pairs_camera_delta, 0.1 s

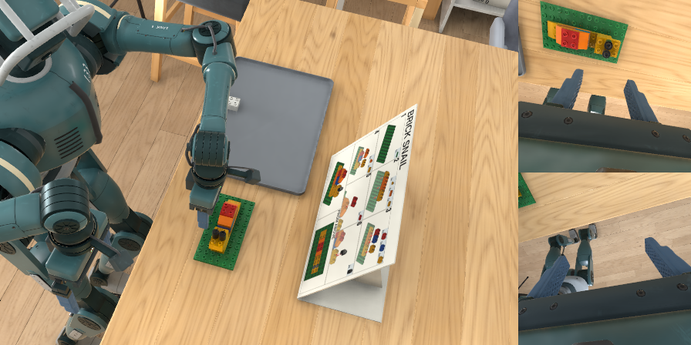R -280 167 983, -8 58 81, -28 77 -58, 110. L -106 79 1261, -8 59 81, -26 77 -59, 60. Base. Camera 1241, 8 -58 -81

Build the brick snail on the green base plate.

R: position x=+0 y=+0 z=+0 | L: position x=-26 y=-25 z=-21 rotation rx=+0.1 ry=-0.1 rz=+0.1 | base forward=+0 left=+0 turn_left=+0.0
